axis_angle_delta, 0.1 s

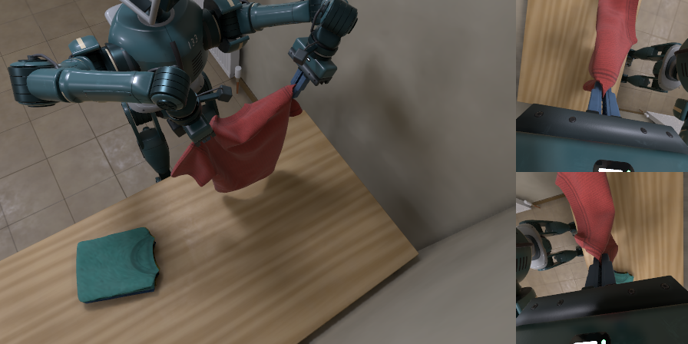R 446 -74 1308, -1 26 -97, 100 1 -1, 3. L 445 181 1315, 0 -35 -94, -100 -2 1, 4. Base. Camera 846 -243 2010, -33 29 -90, 53 85 8

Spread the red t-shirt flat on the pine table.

right position: 0.0 0.0 0.0; rotation: 0.77 -0.29 0.56 0.1; gripper: 0.0
left position: 0.0 0.0 0.0; rotation: -0.34 -0.03 0.94 0.1; gripper: 0.6
base: 0.0 0.0 0.0
